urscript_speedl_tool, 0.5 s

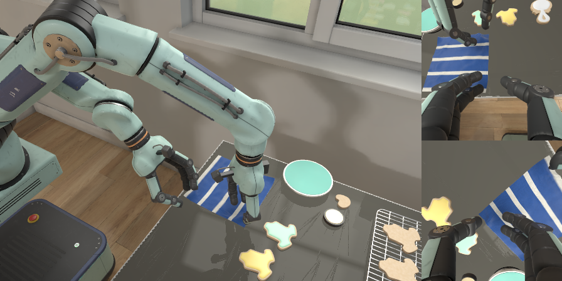R 86 673 503, 1 100 0, -24 1 97, 40, tips 0 -32 177, 15 31 179, -15 30 178. L -73 665 545, 54 82 -19, -46 10 -88, 36, tips 0 30 176, 15 -29 178, -15 -28 178. Camera 1475, 0 66 75, 100 0 0

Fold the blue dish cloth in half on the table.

speedl(in_tool([0.001, 0.106, -0.047, -0.01, 0.00, 0.84]), a=5) # right
rq_move(189) # right
set_thumb([0.000, 0.000, 0.000]) # right
set_index([0.000, 0.000, 0.000]) # right
set_middle([0.000, -0.002, 0.000]) # right
speedl(in_tool([0.028, -0.129, -0.019, 0.12, 0.10, 0.00]), a=5) # left
rq_move(195) # left
set_thumb([0.000, 0.000, 0.000]) # left
set_index([0.000, 0.000, 0.000]) # left
set_middle([0.000, 0.000, 0.000]) # left
